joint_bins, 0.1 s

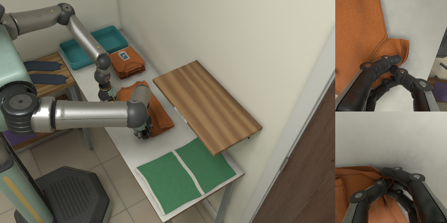R joints 81 26 -118 86 -57 -7 -31, 515 -165 779, 1 0 -100, -100 -1 -1, 0, tips 0 -7 144, 23 -8 141, 0 11 147, -23 -5 143. L joints 77 21 -115 96 -61 -17 165, 452 86 780, 4 0 -100, -100 -2 -4, 0, tips 0 6 144, 23 8 143, 0 -10 148, -23 12 140. Torso joints 799. Base. Camera 120 -1015 2130, 33 53 -78, 85 -52 1

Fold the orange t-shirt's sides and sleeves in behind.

129 128 128 129 127 128 129 0 128 128 128 128 128 128 128 128 128 128 128 128 130 129 129 130 126 129 129 0 128 128 128 128 128 128 128 128 128 128 128 128 128 128 128 128
